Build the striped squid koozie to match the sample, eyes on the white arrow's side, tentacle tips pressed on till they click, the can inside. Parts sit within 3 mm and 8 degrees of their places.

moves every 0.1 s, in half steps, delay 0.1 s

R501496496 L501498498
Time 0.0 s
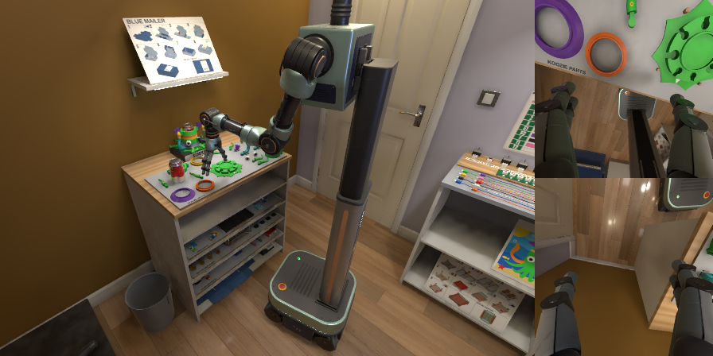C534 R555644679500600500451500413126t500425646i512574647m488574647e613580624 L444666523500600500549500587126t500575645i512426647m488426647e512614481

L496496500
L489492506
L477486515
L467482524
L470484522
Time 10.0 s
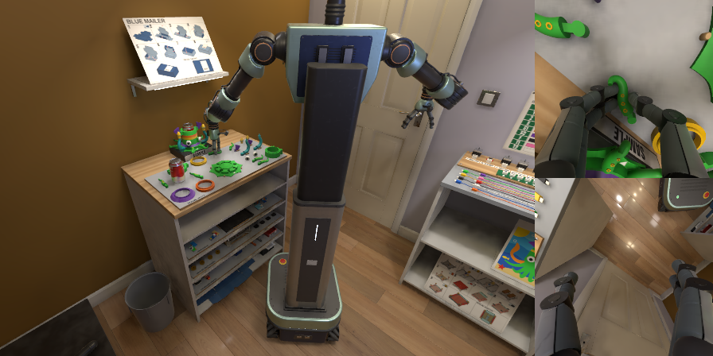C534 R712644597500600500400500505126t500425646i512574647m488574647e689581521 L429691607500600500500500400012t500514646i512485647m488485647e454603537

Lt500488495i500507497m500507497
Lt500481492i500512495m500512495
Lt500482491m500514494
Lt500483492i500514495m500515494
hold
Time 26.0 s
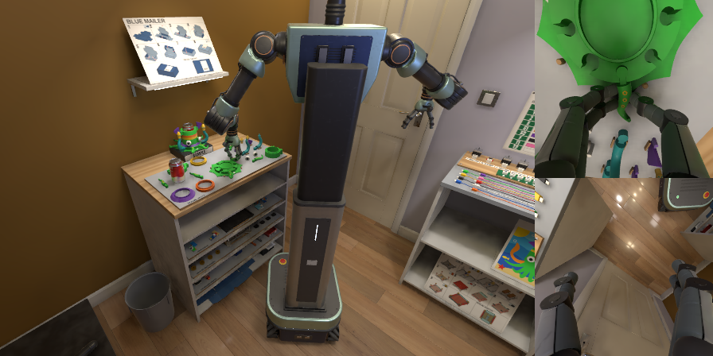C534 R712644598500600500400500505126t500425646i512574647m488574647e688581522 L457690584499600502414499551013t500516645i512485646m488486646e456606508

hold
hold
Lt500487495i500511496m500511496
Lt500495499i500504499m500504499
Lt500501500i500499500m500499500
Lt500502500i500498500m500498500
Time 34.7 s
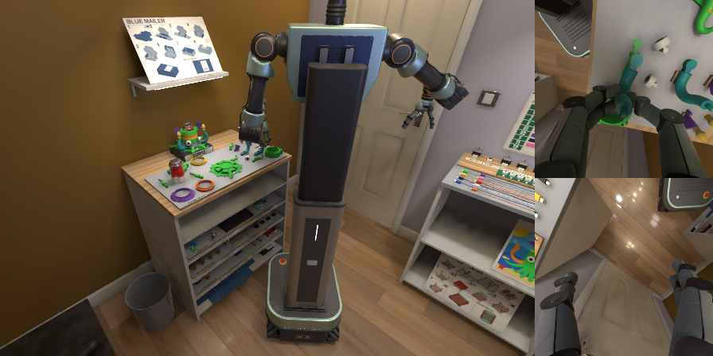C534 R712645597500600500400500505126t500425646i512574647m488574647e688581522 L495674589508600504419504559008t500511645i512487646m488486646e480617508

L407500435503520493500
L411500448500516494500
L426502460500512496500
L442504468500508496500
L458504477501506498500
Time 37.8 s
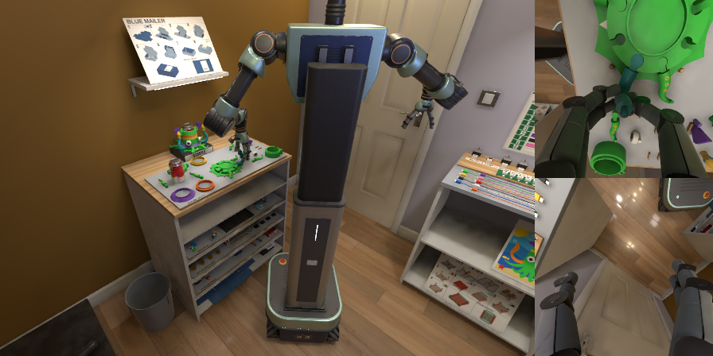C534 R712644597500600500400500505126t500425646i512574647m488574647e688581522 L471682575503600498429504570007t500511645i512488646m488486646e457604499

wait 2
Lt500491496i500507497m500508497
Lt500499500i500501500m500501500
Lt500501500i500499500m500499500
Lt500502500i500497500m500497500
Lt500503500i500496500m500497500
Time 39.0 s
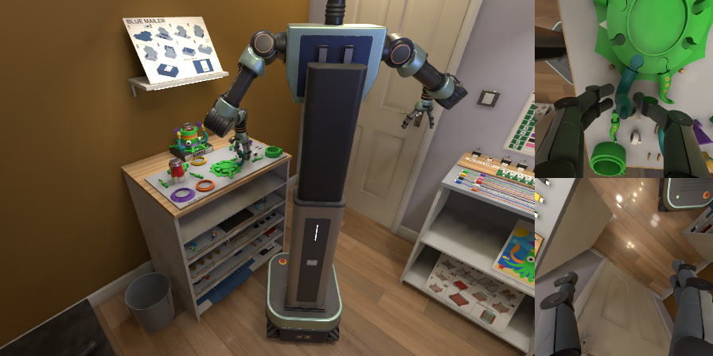C534 R712644597500600500400500505126t500425646i512574647m488574647e688581522 L471682575503600498429504570028t500523646i512478646m488478647e457605499

hold
hold
L498490499
L500478500
L504460501
L512448507500502500500
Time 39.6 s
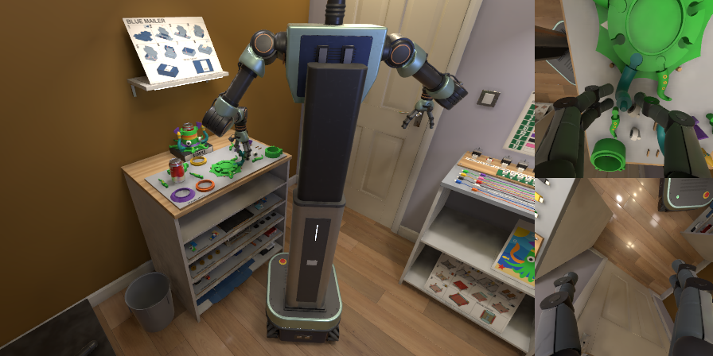C534 R712644597500600500400500505126t500425646i512574647m488574647e688581522 L472677575503600498429504570028t500523646i512478646m488478647e454603500

L532462521500504500500
L551490535501508503500
L563520542503512503500
L563542542503514503500
L554544537503512503500
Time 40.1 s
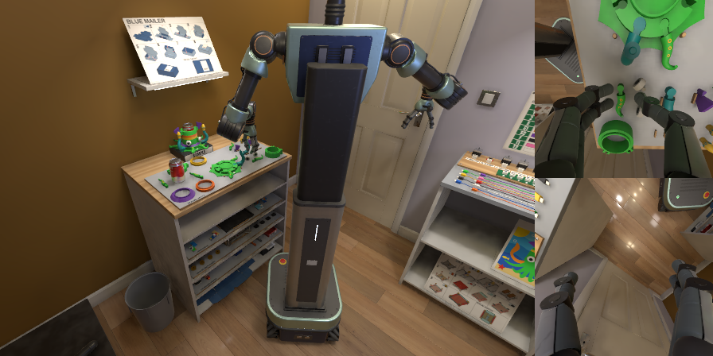C534 R712644597500600500400500505126t500425646i512574647m488574647e688581522 L485678584501600499435501576028t500523646i512478646m488478647e474615506

L543536528502508501500
L526526517502506501500
L512518507
L504508501
hold
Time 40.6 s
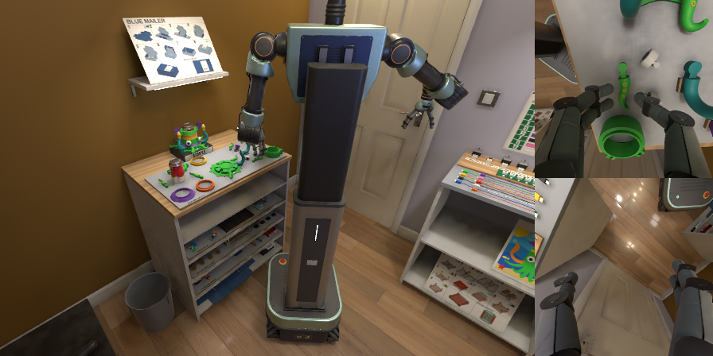C534 R712644597500600500400500505126t500425646i512574647m488574647e688581522 L492684589500600500439500579028t500523646i512478646m488478647e486619510

hold
hold
L496508499
L494518498500498500500
L494524498
L496526499
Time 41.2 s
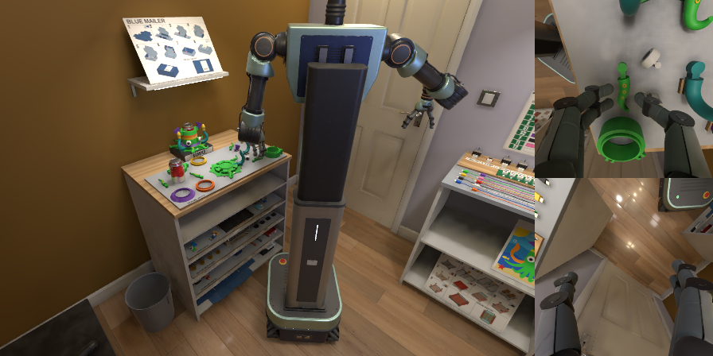C534 R712644597500600500400500505126t500425646i512574647m488574647e688581522 L492687589500600500438500579028t500523646i512478646m488478647e487619510

L499522497
L501512498
L498504499
hold
L499500497
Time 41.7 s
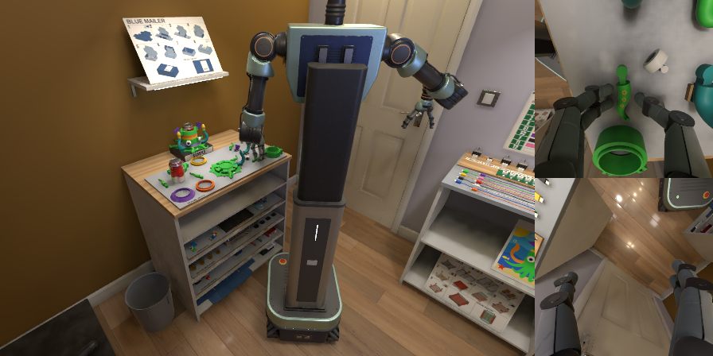C534 R712644597500600500400500505126t500425646i512574647m488574647e688581522 L492691589500600500438500579028t500523646i512478646m488478647e487619511

hold
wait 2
Lt500494500i500505500m500505500
hold
Lm500505500
Lt500494500i500505500m500505500
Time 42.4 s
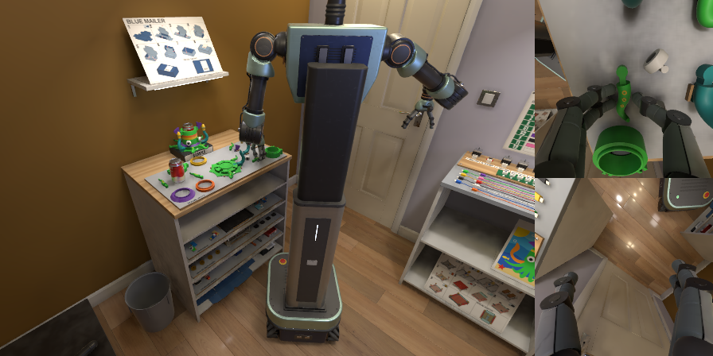C534 R712644597500600500400500505126t500425646i512574647m488574647e688581522 L492691589500600500438500579019t500519646i512482646m488483647e488619511

Lt500494500i500505500m500505500
Lt500497500i500505500m500506500
Lt500495498i500503499m500504499
Lt500487494i500508496m500509496
Lt500480490i500513494m500513493
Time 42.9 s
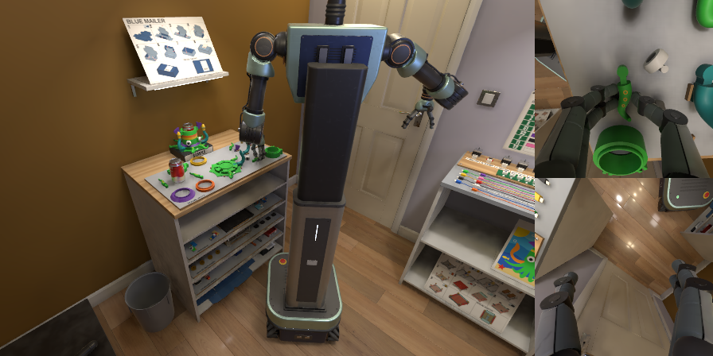C534 R712644597500600500400500505126t500425646i512574647m488574647e688581522 L492691589500600500438500579014t500517646i512485647m488486647e488619511

Lt500480490i500514494m500514493
Lt500480491i500515494m500515494
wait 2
L498492499
L496480500
L487462501500498500500
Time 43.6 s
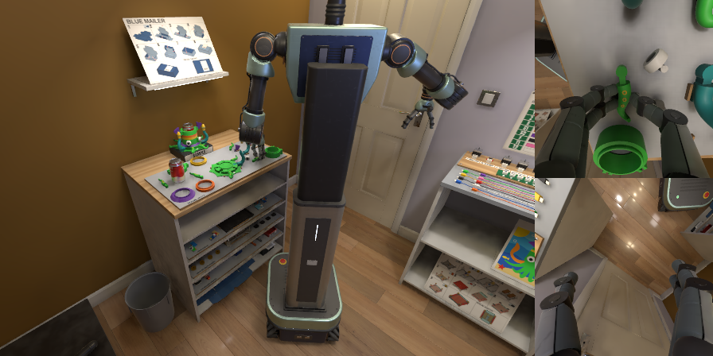C534 R712644597500600500400500505126t500425646i512574647m488574647e688581522 L492689589500600500438500579013t500515645i512485646m488486646e487619511

L476448506501494498500
L451450515503476497500
L424462524503458497500
L406478525506442496500
L399492521508430497500
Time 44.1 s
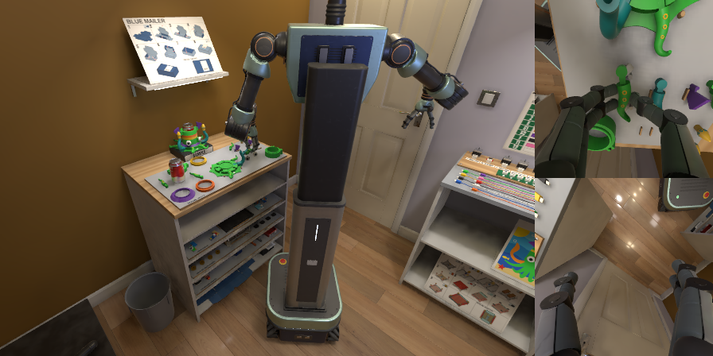C534 R712644597500600500400500505126t500425646i512574647m488574647e688581522 L477679594501600503418499557013t500515645i512485646m488486646e468613513

L395498504510424497500
L403498485510426497500
L409498468509430499500
L423500461508440501500
L434504461508454501500
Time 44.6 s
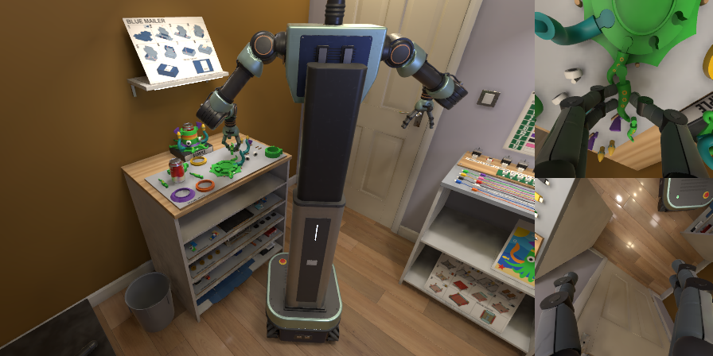C534 R712644597500600500400500505126t500425646i512574647m488574647e689581522 L451679590498599511400498495013t500515645i512485646m488486646e445597508

L442510462506464502500
L456518470502476501500
L471520480502488501500
L483518489
L493514495
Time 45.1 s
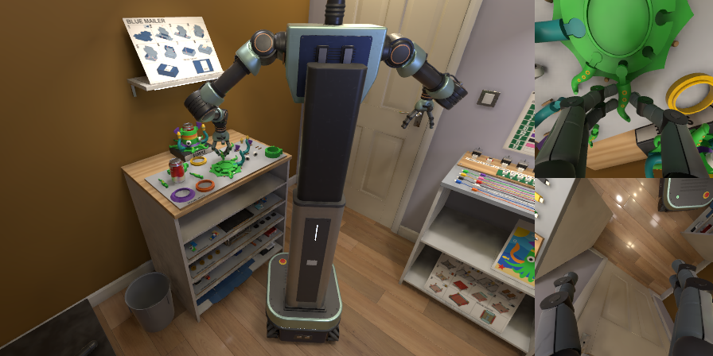C534 R712644597500600500400500505126t500425646i512574647m488574647e688581522 L441683584494599514403498475013t500515645i512485646m488486646e440590504

hold
hold
hold
L499500497
hold
L501502498
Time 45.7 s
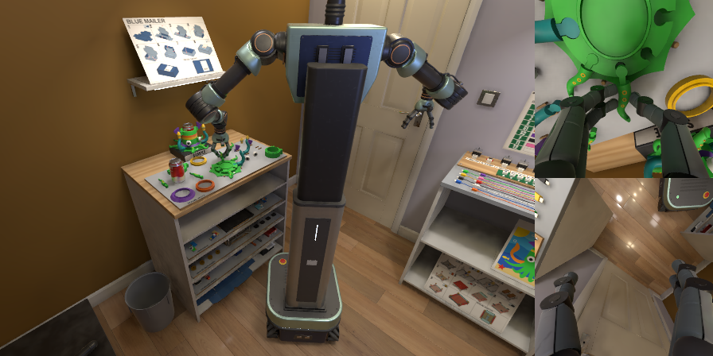C534 R712644597500600500400500505126t500425646i512574647m488574647e688581522 L440684584494599514403498475013t500515645i512485646m488486646e441591504

L503504499500498500500
L501504496
L500504496
hold
L501502496
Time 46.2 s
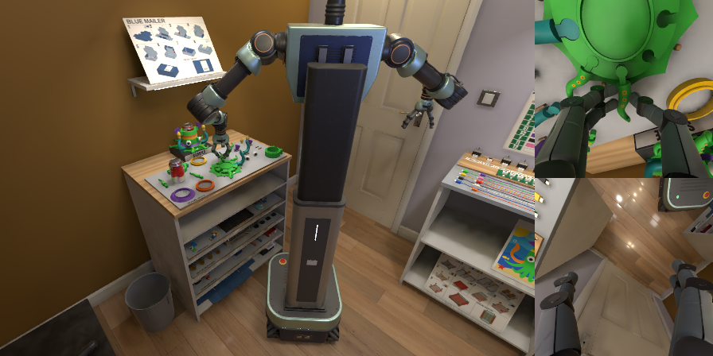C534 R712644597500600500400500505126t500425646i512574647m488574647e688581522 L441686583494599513403498475013t500515645i512485646m488486646e442593504

L501502496498500499500
L499502497496500499500
L498504499493500497500
L498504499491500496500t500482492
L498502499
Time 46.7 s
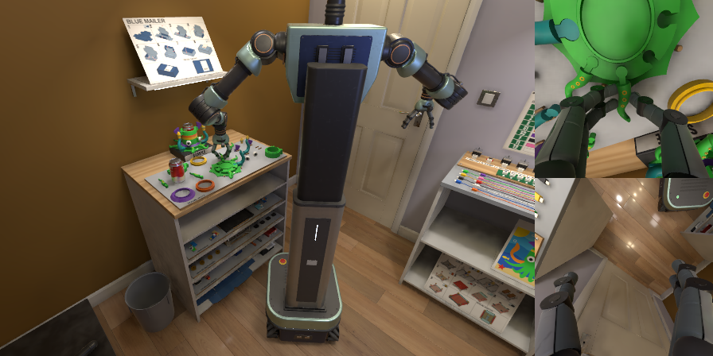C534 R712644597500600500400500505126t500425646i512574647m488574647e688581522 L441687584496600509403498475013t500515645i512485646m488486646e443595506

hold
hold
L498506499494500498500
L497512501489500496500
L499512502491500496500
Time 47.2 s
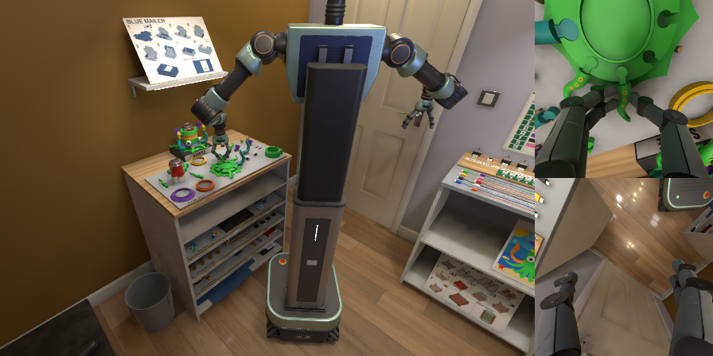C534 R712644597500600500400500505126t500425646i512574647m488574647e688581522 L441688584498600504403499474013t500515645i512485646m488486646e445597509

L500510500493502497500
L500506500
L499502497
L499500497
hold
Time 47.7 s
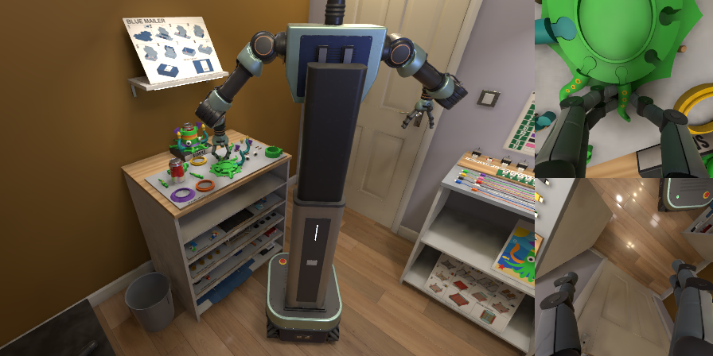C534 R712644597500600500400500505126t500425646i512574647m488574647e688581522 L441690584499600500403499475013t500515645i512485646m488486646e447599511

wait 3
L501500498
hold
L501500498
hold
hold
Lt500491496i500508497m500508497
Lt500499500i500501500m500501500
Lt500501500i500498500m500498500
Lt500502500i500497500m500497500
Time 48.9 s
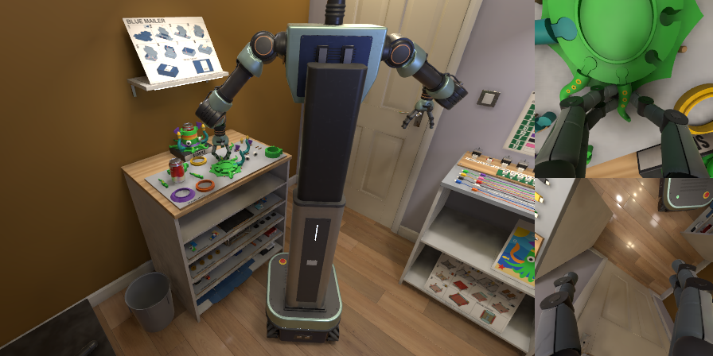C534 R712644597500600500400500505126t500425646i512574647m488574647e688581522 L441690584499600500403499475016t500517646i512484647m488485647e447599511

Lt500503500i500496500m500496500
Lt500503500
Li500496500
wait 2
Li500497501
hold
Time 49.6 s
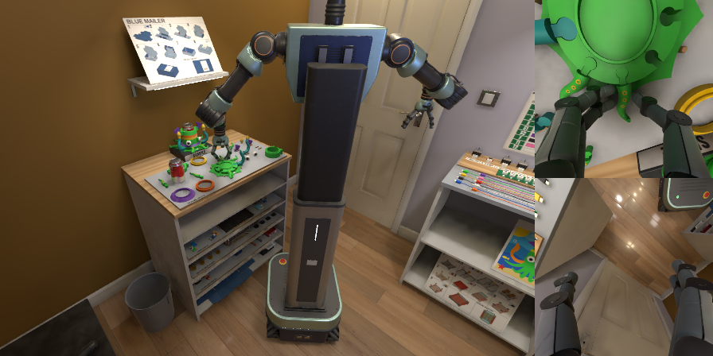C534 R712644597500600500400500505126t500425646i512574647m488574647e688581522 L441690584499600500403499475023t500520646i512479646m488481647e447600511

hold
L500490500
L501480503
L502466516500502500500t500501500i500501500m500499500
L506454535500506500500i500502500
L511460565500516500500
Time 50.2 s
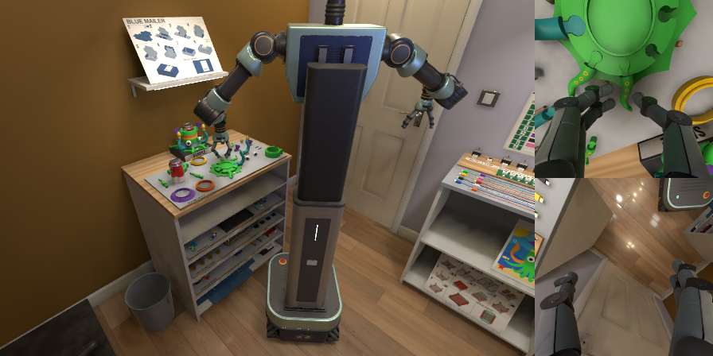C534 R712644597500600500400500505126t500425646i512574647m488574647e688581522 L442684588499600500403499477024t500521646i512479647m488480647e445598513

L515474592501526498500
L519488609499532497500
L521496609500536500500
L521500601500534500500
L517502588499528502500
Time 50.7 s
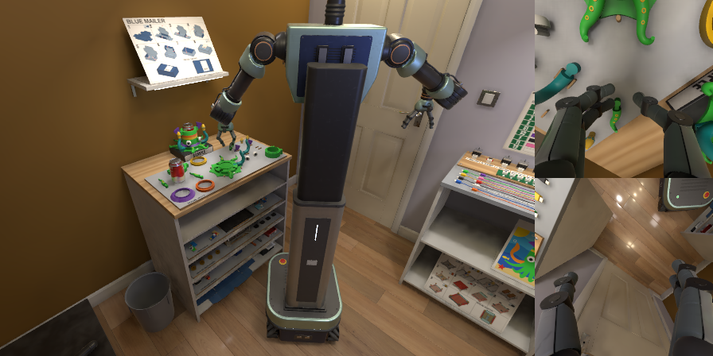C534 R712644598500600500400500505126t500425646i512574647m488574647e688581522 L446681616501600500400501506024t500521646i512480647m488480647e460606539

L513506570502520501500
L508512550502512501500
L505516530
L502514512
L499508502
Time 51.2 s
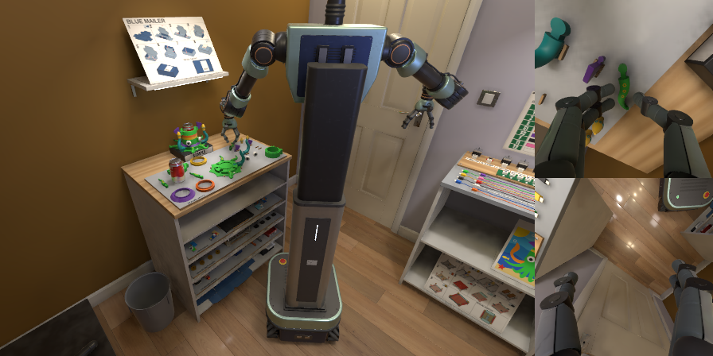C534 R712644598500600500400500505126t500425646i512574647m488574647e689581521 L449684629501600500401501517024t500521646i512480647m488480647e468604554

hold
hold
hold
L499508497t500503500i500498500m500497500
L499518497
L499524497t500502500i500498500
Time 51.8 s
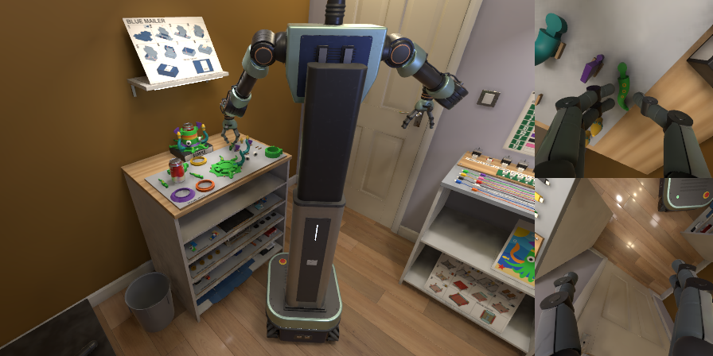C534 R712644597500600500400500505126t500425646i512574647m488574647e689581521 L449686629500600500401500516027t500522646i512479647m488479647e469604555

L500524500
L501518498
L499512497
hold
hold
